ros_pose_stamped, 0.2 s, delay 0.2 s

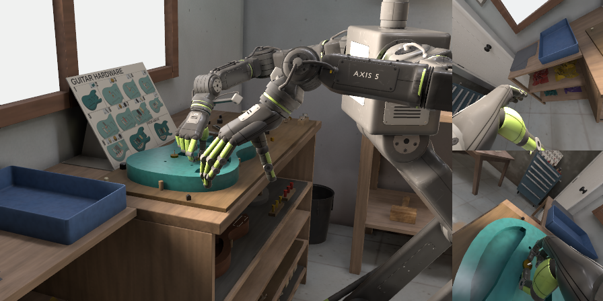R 510 -69 52, -1 0 -100, 42 91 -1, 7, tips 17 31 106, 18 62 107, 6 44 63, -10 42 57, -22 41 51. L 418 421 184, 0 0 -100, -99 -12 0, 96, tips 15 12 123, 21 -106 124, 4 -106 125, -13 -107 122, -28 -104 102. Base. Camera 468 1281 496, -3 -96 -29, -100 3 1
right_pose: {position: {x: 0.5102, y: -0.0690, z: 0.0521}, orientation: {x: -0.216, y: -0.976, z: 0.003, w: 0.004}}
right_gripper: {position: 0.0069}
right_thumb: {thumb_x: 0.0173, thumb_y: 0.0311, thumb_z: 0.1061}
right_index: {index_x: 0.0180, index_y: 0.0617, index_z: 0.1071}
right_middle: {middle_x: 0.0065, middle_y: 0.0444, middle_z: 0.0633}
right_ring: {ring_x: -0.0098, ring_y: 0.0417, ring_z: 0.0566}
right_little: {little_x: -0.0218, little_y: 0.0412, little_z: 0.0512}
left_pose: {position: {x: 0.4183, y: 0.4207, z: 0.1844}, orientation: {x: 0.747, y: -0.665, z: -0.001, w: 0.000}}
left_gripper: {position: 0.0960}
left_thumb: {thumb_x: 0.0150, thumb_y: 0.0120, thumb_z: 0.1231}
left_index: {index_x: 0.0211, index_y: -0.1057, index_z: 0.1242}
left_middle: {middle_x: 0.0040, middle_y: -0.1062, middle_z: 0.1253}
left_ring: {ring_x: -0.0125, ring_y: -0.1069, ring_z: 0.1215}
left_little: {little_x: -0.0281, little_y: -0.1044, little_z: 0.1022}
base: {forward: 0.0000, left: 0.0000, turn_left: 0.000}

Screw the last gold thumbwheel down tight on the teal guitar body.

right_pose: {position: {x: 0.5100, y: -0.0689, z: 0.0521}, orientation: {x: -0.501, y: -0.865, z: 0.000, w: 0.002}}
right_gripper: {position: 0.0000}
right_thumb: {thumb_x: 0.0181, thumb_y: 0.0361, thumb_z: 0.1030}
right_index: {index_x: 0.0190, index_y: 0.0555, index_z: 0.1044}
right_middle: {middle_x: 0.0065, middle_y: 0.0445, middle_z: 0.0632}
right_ring: {ring_x: -0.0099, ring_y: 0.0423, ring_z: 0.0560}
right_little: {little_x: -0.0213, little_y: 0.0408, little_z: 0.0517}
left_pose: {position: {x: 0.4184, y: 0.4205, z: 0.1843}, orientation: {x: 0.747, y: -0.665, z: -0.001, w: 0.001}}
